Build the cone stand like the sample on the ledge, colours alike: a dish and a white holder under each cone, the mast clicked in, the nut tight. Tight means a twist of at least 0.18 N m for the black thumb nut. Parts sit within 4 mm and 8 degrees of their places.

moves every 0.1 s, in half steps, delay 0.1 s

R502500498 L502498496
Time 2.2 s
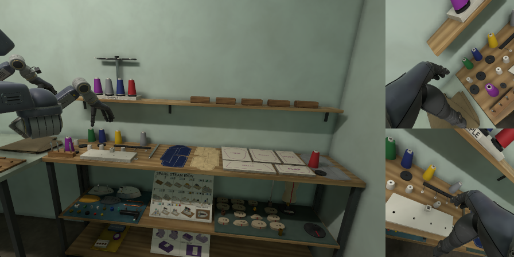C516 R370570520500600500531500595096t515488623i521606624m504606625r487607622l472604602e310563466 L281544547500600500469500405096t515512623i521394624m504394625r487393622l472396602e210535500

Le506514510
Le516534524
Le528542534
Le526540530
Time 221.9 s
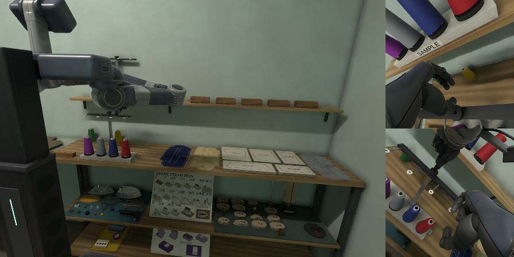C516 R399557514500600508491492599020t517523606i517571607m506543574r490540566l478539560e479526484 L372559555499600505527505404023t511470623i523431625m506433625r490457555l478458550e302514528

L510500472t505508501e508486500
L498500470t502510502e500484498
L486502474t499510502e488484496
L476502478t495510501e480484494
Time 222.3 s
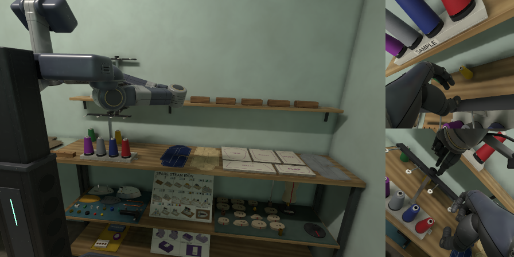C516 R400557514499600508491492599020t517523606i517571607m506543574r490540566l478539560e479526484 L374559550499600505527505404026t522473624i523431625m506433625r490457555l478458550e304510528

L470502486500500500500t492508501e476482492
L466502496e472482490
L468502506t489499500e474490492
L474500516t489494499
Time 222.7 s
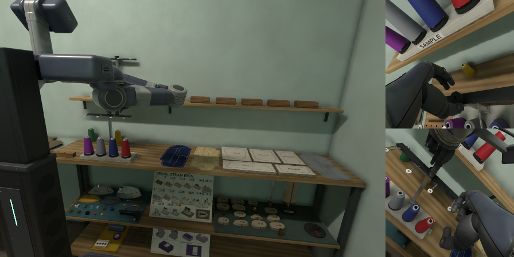C516 R400557514499600508491492599020t517523606i517571607m506543574r490540566l478539560e479526484 L370559548499600505527505404041t519488625i523431625m506433625r490457555l478458550e300506526

L484500522t492490498
L498500524t496488498
L510500520t501490499
L520500512t503493499
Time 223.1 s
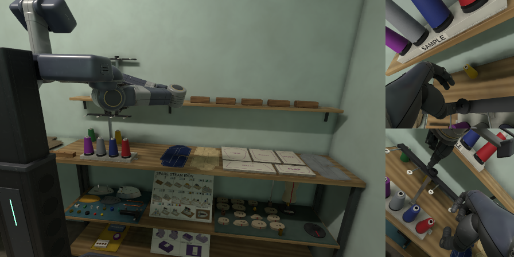C516 R399557514500600508491492599020t517523606i517571607m506543574r490540566l478539560e479526484 L368559553499600505527505404032t507479623i523431625m506433625r490457555l478458550e297506525

L526498504t505496500
L526498496t506499500
L524500486t507502501
L518502482t507505502
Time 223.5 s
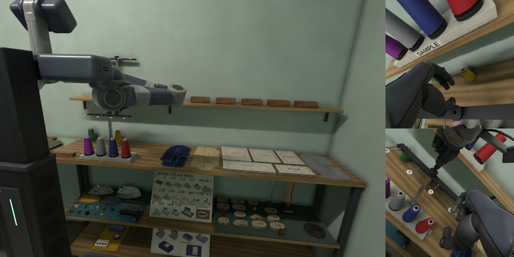C516 R399557514500600508491492599020t517523606i517571607m506543574r490540566l478539560e479526484 L372559555499600505527505404022t511469622i523431625m506433625r490457555l478458550e301506526

L512502484t505508502
Lt503510502
Lt501511502
Lt499509502
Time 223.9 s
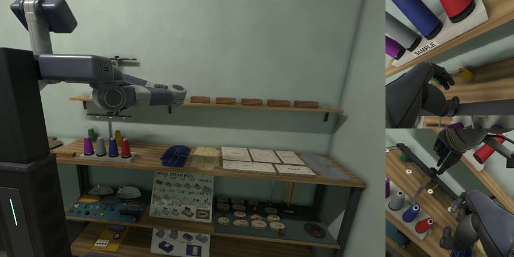C516 R400557514499600508491492599020t517523606i517571607m506543574r490540566l478539560e479526484 L375559553499600505527505404025t518472623i523431625m506433625r490457555l478458550e304507527

Lt498506501
Lt497504500
L496498492t496503500
L494498482t496502500e498492498
L488498476t495502500
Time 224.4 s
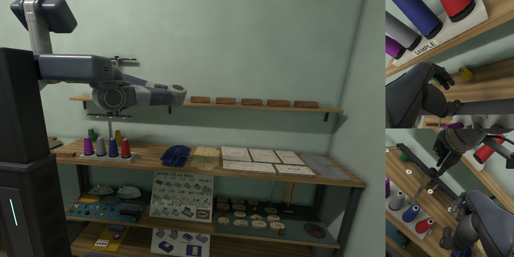C516 R400557514499600508491492599020t517523606i517571607m506543574r490540566l478539560e479526484 L375559552499600505527505404032t518479624i523431625m506433625r490457555l478458550e304507527

L480498476t494501500
L472498484t492501500
L466498494t490499499
L466500504t490495499
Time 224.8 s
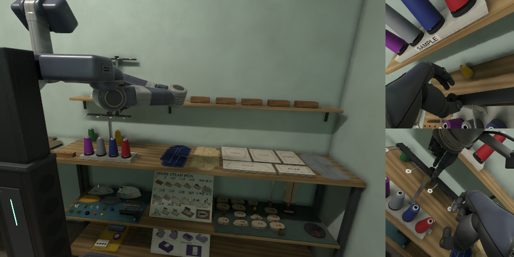C516 R400557514499600508491492599020t517523606i517571607m506543574r490540566l478539560e479526484 L373559548499600505527505404036t519483625i523431625m506433625r490457555l478458550e302506526

L472500514t492492499
L482500520t497491499
L496498522t502494499
L506498518t505498500m500498500r500501501l500501501
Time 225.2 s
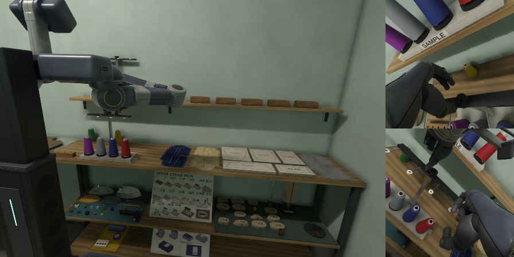C516 R399557514500600508491492599020t517523606i517571607m506543574r490540566l478539560e479526484 L367559551499600505527505404031t508478624i523431625m506433625r490457555l478458550e297506525

L516498514t505500500r500501502l501503503
L522498508t505501501m500498500r500502506l501502505e524496504
L528500502t507501501
L530500492t508504501
